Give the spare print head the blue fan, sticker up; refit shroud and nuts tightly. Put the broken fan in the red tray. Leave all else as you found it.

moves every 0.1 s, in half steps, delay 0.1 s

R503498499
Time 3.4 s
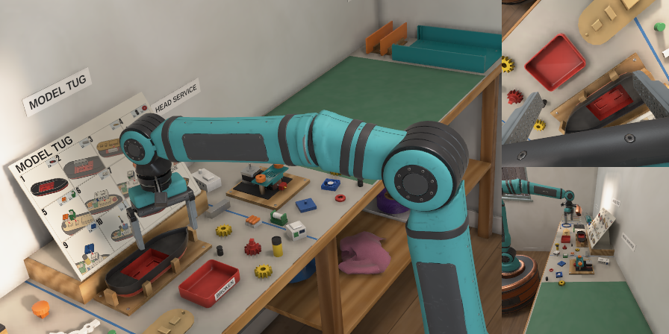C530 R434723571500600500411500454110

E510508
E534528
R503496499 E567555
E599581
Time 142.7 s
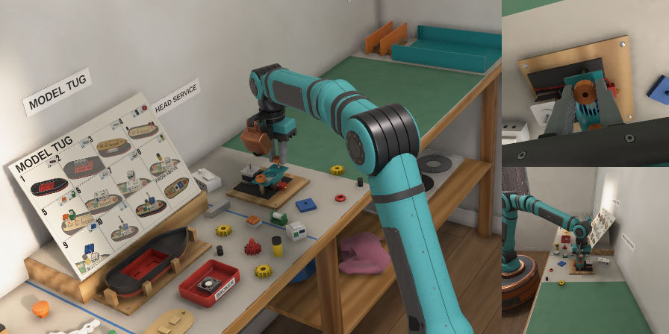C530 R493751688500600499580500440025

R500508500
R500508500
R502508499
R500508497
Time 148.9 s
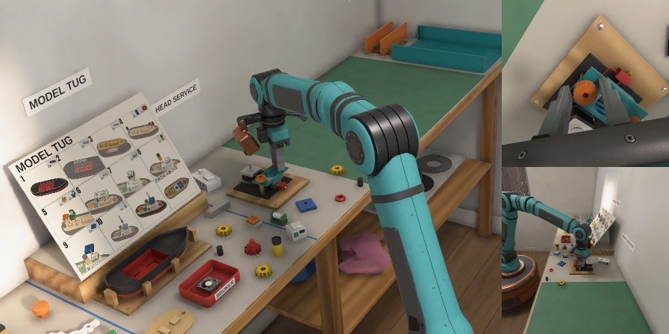C530 R493754688500600500549500413034

R501498498500370500500
R501498499500370500500
R501498497500376500500
R499496498500414500500
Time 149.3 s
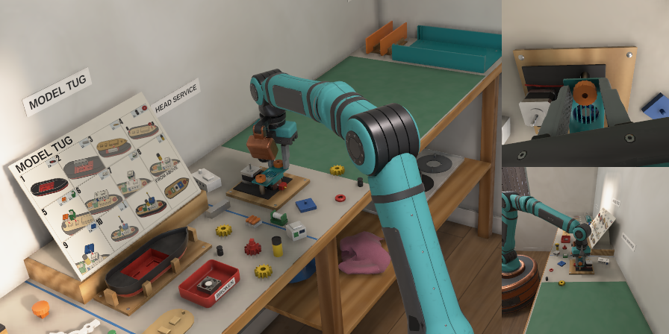C530 R493754688500600500597500477034

hold
R500496498500490500500
hold
hold
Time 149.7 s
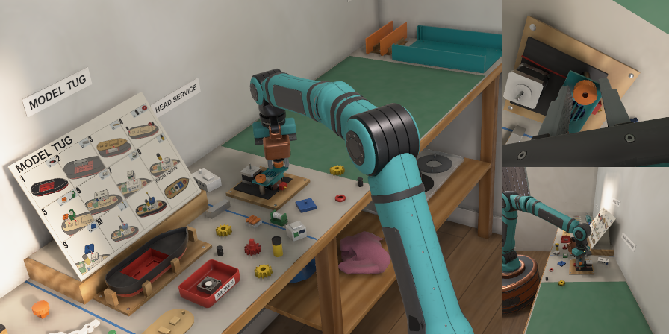C530 R493754688500600500600500504034

R500498498500516500486
R500498498500536500500
R500498498500572500500
R500498498500604500500
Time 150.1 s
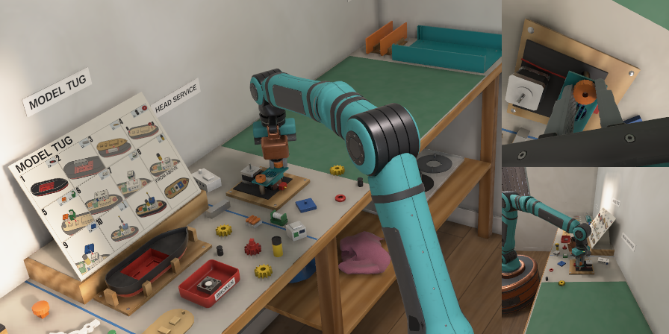C530 R493754688500600500600500491025

R500498500500624500500
R502498499500630500500
R502498499500630500500
R501498499500632500500
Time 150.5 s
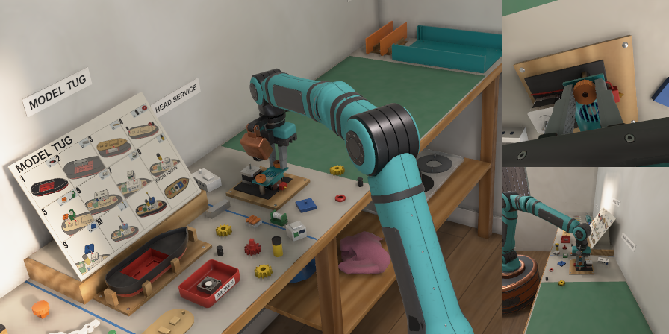C530 R493754688500600500573500431025

R501498498500632500500
R501498498500632500500
R500498498500630500500
R502498498500630500500
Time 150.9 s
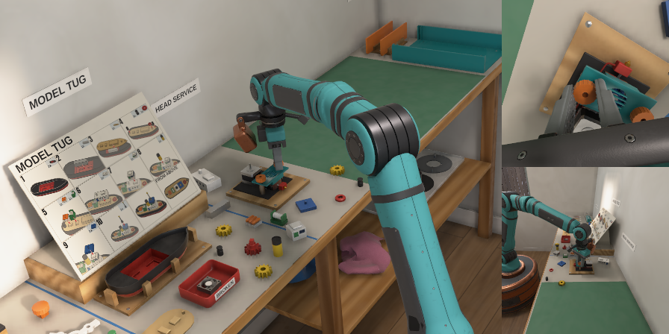C530 R493754688500600500498500400024

R501498498500632500500
R501498497500632500500
R500498497499632498500
R503498497498630499500
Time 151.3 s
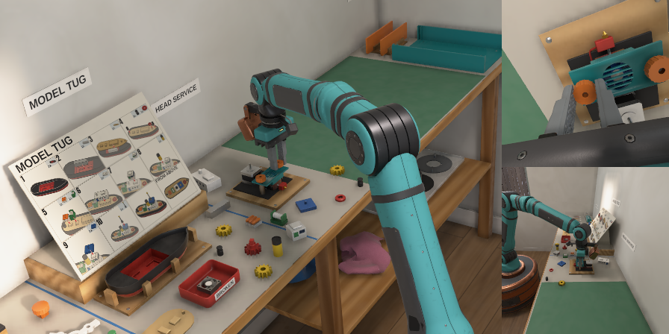C530 R493754689499600500424500434024

R502498497500632500500
R501498496500632500500
R500498496500632500500
R502498498500630498500
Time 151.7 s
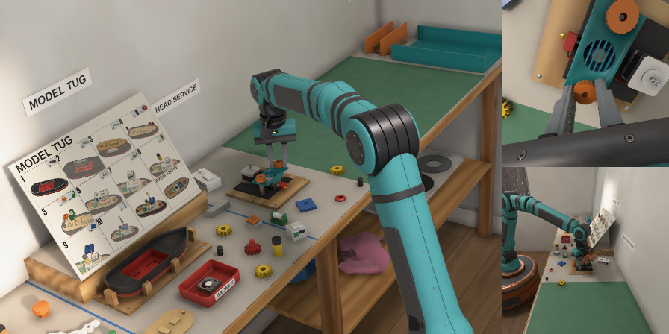C530 R493754689500600500403500522024

R501498497499630498500
R501496497499632498500
R500496497499632499500
R500496497498632499500
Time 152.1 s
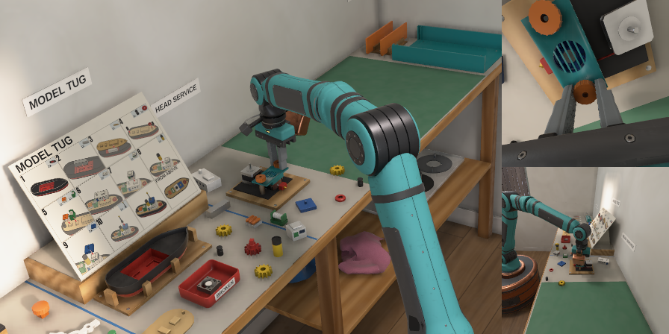C530 R493754689500600500442500581024

R499496497500630500500
R500496498500630500500
R500496498500632500500
R500496498498624500500
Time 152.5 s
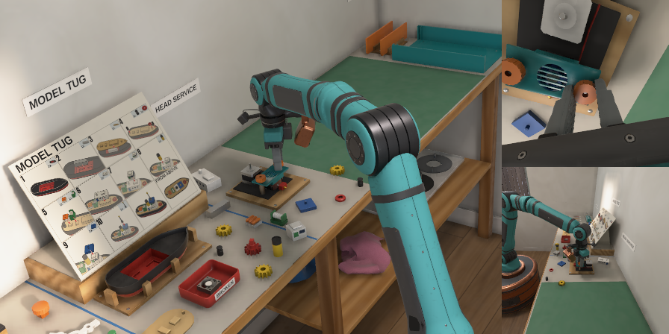C530 R493754688500600500521500598024

R499496498498586501500
hold
hold
hold
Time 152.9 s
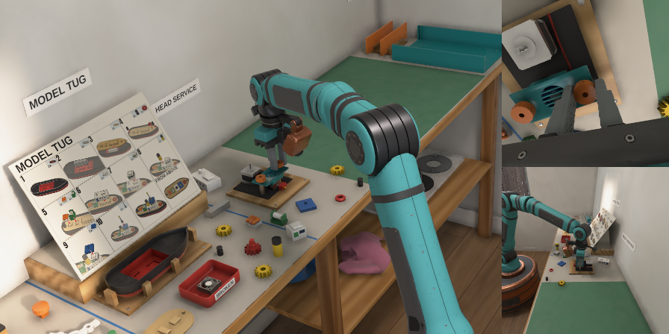C530 R493754688500600500572500570024

R500496497500500500500
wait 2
R501496499500484500510
R500496500500464500500
R500496500499428501500
